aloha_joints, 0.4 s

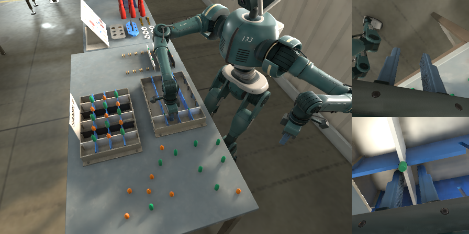R joints 92 13 -111 79 -84 70 87, 494 -33 31, -1 0 -100, -38 -93 0, 23. L joints 129 106 -113 126 -89 108 -53, 275 445 175, 1 0 -100, 96 27 0, 32. Torso joints 413. Base. Camera 931 558 898, -40 -50 -76, -78 62 0
[2.251, 1.854, -1.965, 2.193, -1.562, 1.882, -0.918, 0.29, 1.599, 0.226, -1.939, 1.378, -1.464, 1.224, 1.512, 0.21, 0.413, 0.000, 0.000, 0.000]

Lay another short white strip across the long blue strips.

[2.251, 1.854, -1.965, 2.194, -1.562, 1.883, -0.918, 0.29, 1.703, 0.276, -1.877, 1.450, -1.402, 1.322, 1.448, 0.21, 0.413, 0.000, 0.000, 0.000]
